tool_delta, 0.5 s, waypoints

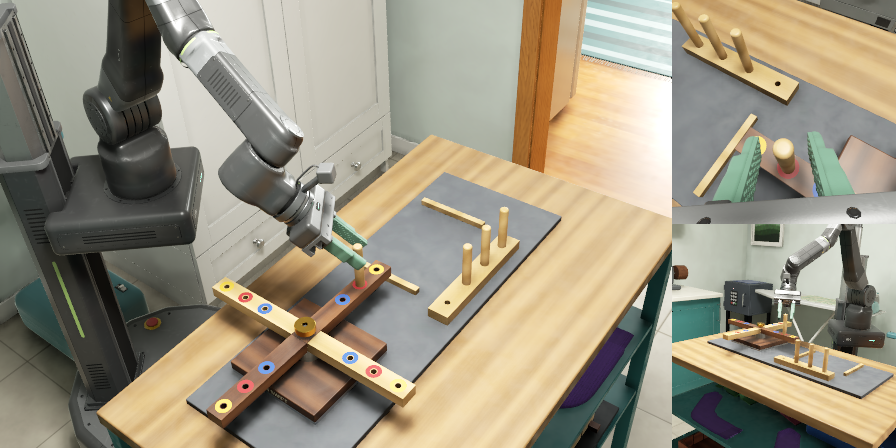R -30 856 985, 69 73 -4, -7 0 -100, 38. Camera 1013, -5 63 78, 100 8 0

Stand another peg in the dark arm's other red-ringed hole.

R564475533500499500500
